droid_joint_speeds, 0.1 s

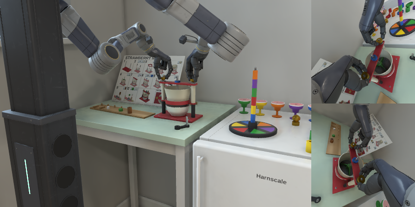R joints 40 56 -73 77 67 -62 -24, 571 -129 1039, 0 0 -100, 64 77 0, 19, tips 14 29 124, 24 63 125, 7 63 125, -10 40 61, -21 39 55. L joints -44 44 52 78 -7 -81 -47, 572 27 1039, 0 0 -100, -77 64 0, 18, tips 16 -29 125, 24 -63 125, 5 -63 125, -10 -40 60, -20 -39 54. Torso joints 752. Base. Camera -564 -655 1218, 82 53 -23, 53 -85 -3

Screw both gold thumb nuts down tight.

[-0.10, -0.36, 0.03, 0.55, -1.78, -0.33, 2.45, 0.95, 0.000, 0.000, 0.000, 0.000, 0.000, 0.000, 0.000, 0.000, 0.000, 0.000, 0.000, 0.000, -0.003, 0.001, -0.014, 0.72, 0.36, -0.37, -0.84, 0.49, -0.78, -1.60, 0.96, 0.000, 0.000, 0.000, 0.000, 0.000, 0.000, 0.000, 0.000, 0.000, 0.000, 0.000, 0.000, 0.000, 0.000, 0.000, -0.001, 0.000, 0.000, 0.00]
